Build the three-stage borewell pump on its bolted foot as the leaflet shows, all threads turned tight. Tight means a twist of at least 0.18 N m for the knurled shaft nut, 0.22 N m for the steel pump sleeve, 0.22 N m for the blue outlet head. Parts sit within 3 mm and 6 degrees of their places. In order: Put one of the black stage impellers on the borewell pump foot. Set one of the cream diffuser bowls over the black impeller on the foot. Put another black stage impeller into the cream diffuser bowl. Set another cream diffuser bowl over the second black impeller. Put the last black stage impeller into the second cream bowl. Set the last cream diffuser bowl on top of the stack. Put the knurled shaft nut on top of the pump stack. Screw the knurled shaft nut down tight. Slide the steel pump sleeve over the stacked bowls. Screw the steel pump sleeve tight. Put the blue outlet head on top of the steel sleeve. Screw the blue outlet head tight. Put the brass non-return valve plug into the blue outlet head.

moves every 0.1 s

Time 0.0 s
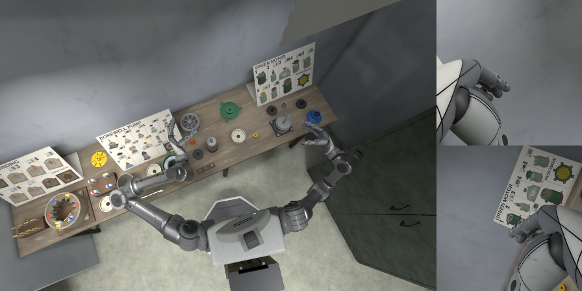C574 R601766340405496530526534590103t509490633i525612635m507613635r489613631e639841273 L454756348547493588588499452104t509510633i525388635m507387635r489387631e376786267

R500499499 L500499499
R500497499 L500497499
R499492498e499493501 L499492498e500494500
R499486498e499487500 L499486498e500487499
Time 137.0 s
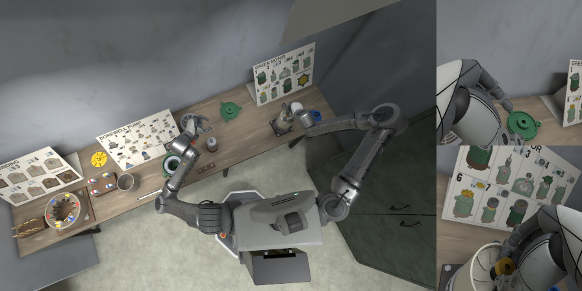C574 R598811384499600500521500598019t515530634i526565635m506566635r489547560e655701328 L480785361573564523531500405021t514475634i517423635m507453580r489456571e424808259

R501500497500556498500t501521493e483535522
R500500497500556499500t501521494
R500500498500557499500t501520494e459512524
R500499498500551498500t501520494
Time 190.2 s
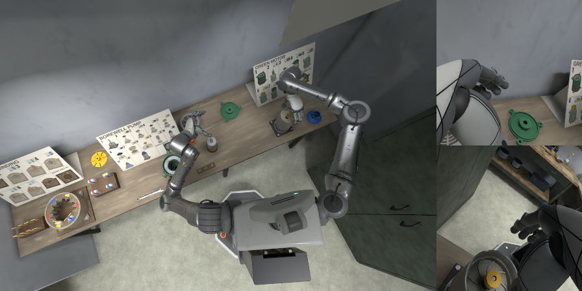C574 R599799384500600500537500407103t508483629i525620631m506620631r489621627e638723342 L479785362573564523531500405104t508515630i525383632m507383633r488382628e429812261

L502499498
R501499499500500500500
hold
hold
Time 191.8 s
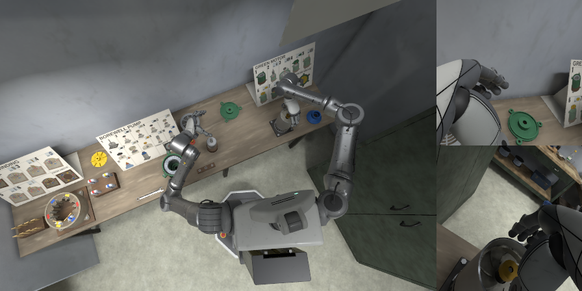C574 R600812384500600500537500407103t510494632i525612634m507615633r489619628e636732343 L479785362573564523531500405104t508515630i525383632m507383633r488382628e429812261

R501507498t499491499i500504500r499498501
Rt499494499i500501500m500501500r499500500
hold
R500499499r500501500
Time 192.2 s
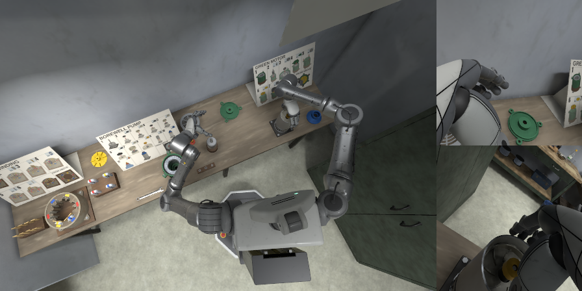C574 R600814384500600500537500407103t508485631i525617633m507617633r488618629e636733343 L479785362573564523531500405104t508515630i525383632m507383633r488382628e429812261

R500499499
hold
Re500512500 Le501500503
Rt500503501i500498501m500499501r500498501e502517499
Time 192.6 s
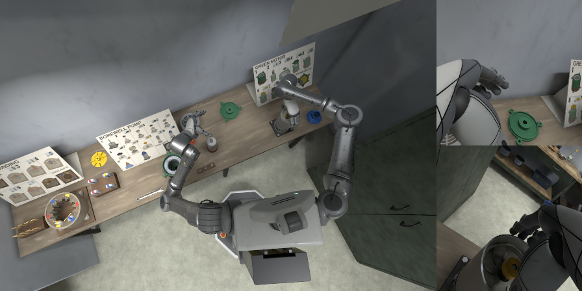C574 R599814384500600500537500407103t508485631i525617632m507618633r488619629e636734343 L479785362573564523531499405104t508515630i525383632m507383633r488382628e429812262

Rt501506503i500495503m500496503r500495503e503517498
Ri500494503m500495503r500494502
Rt501505502i500495502m500494502r500494501
Ri500496501m500494500r500494500
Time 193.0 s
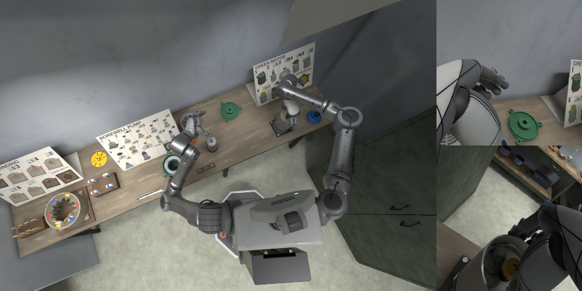C574 R600814384500600500537500407103t509490633i525611635m507612636r489611631e638738342 L479785362573564523531499405104t508515630i525383632m507383633r488382628e429812262

R500499499500501500500t500499500i500495500m500495500r500495500
Rt500499500i500495500m500495500r500494500
Ri500496500m500495500r500494500
R501499498500501500500i500495500m500495500r500494500
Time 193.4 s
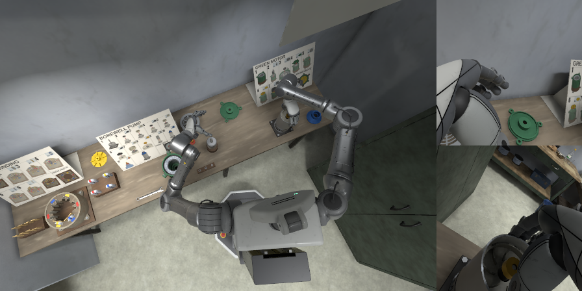C574 R599814384500600500536500407099t509490633i525605636m506606635r489604631e638738342 L479785362573564523531500405104t508515630i525383632m507383633r488382628e429812262

R501499498500509500500i500495500m500499500r500494500
R501499498500521500500m500501500r500494500
R501500497500536500500t500503501i500499500m500499500r500497500
R501500496500548501500t500511503i499495501m500496500
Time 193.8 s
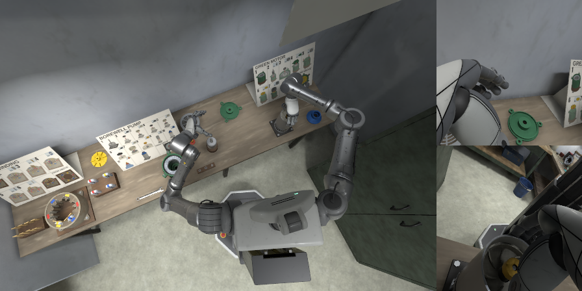C574 R600814383501600500500500400098t509490633i525602635m507606635r489601631e640739341 L479785362573564523531500405104t508515630i525383632m507383633r488382628e429812262

R500499495500554501500t500519503i499490501m500493500r500496501
R500499495500556501500t500521503i499488501m500493500r500495501e537498481
R499500495500557501500t500521503i499487501m500492500e541494477
R499499496501557501500t499519503m500492500e544492473
